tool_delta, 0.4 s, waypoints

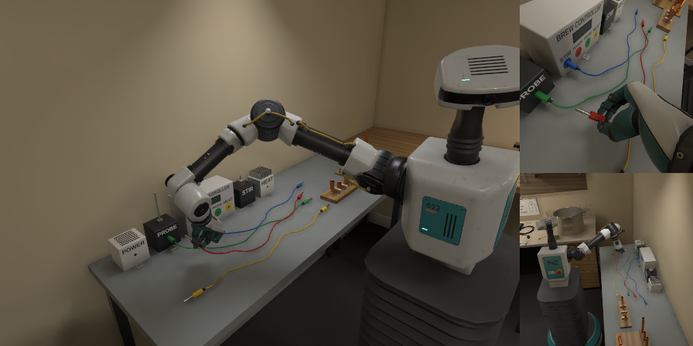R -206 579 806, -38 92 4, 59 21 78, 8, tips 14 32 124, 24 55 126, 6 54 125, -10 43 55, -22 42 51. Base. Camera 661, -2 40 92, 100 4 0

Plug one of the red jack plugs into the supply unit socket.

R500501500500500500492t502517494i498491496m499492496r500499500l500500500 B578475498
